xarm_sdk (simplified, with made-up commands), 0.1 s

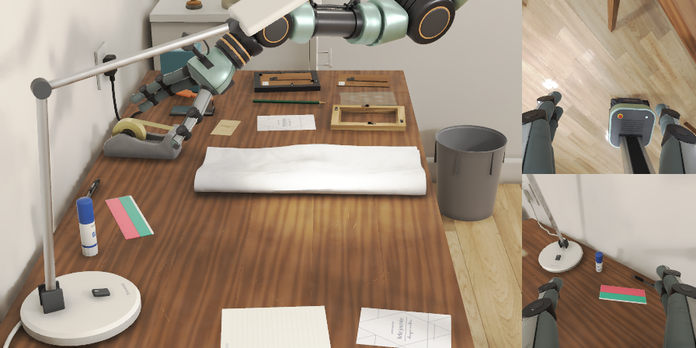R 768 -488 917, 77 -25 -59, -22 -97 13, 126, tips 0 -75 146, 12 74 147, -12 74 146. L 544 237 818, 0 0 -100, 0 -100 0, 126, tips 0 75 145, 12 -74 147, -12 -74 147. Camera 1500 615 1429, -59 -69 -42, -75 66 -2
right.set_servo_cartesian([767.9, -488.4, 917.1, 167.4, -52.9, -2.6])
right.set_gripper_position(850)
right.move_thumb(0.0, -75.0, 145.5)
right.move_index(11.5, 74.0, 146.6)
right.move_middle(-11.5, 73.6, 146.3)
left.set_servo_cartesian([544.2, 237.3, 818.1, -179.9, 0.1, 0.0])
left.set_gripper_position(850)
left.move_thumb(0.0, 75.1, 145.4)
left.move_index(11.5, -74.1, 146.5)
left.move_middle(-11.5, -74.1, 146.5)

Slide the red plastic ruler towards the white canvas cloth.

right.set_servo_cartesian([817.4, -473.0, 933.7, 177.4, -62.8, -15.8])
right.move_thumb(0.0, -74.4, 145.8)
right.move_index(11.5, 73.7, 146.7)
right.move_middle(-11.5, 74.1, 145.8)
left.set_servo_cartesian([544.3, 237.1, 818.0, -179.9, 0.1, 0.0])
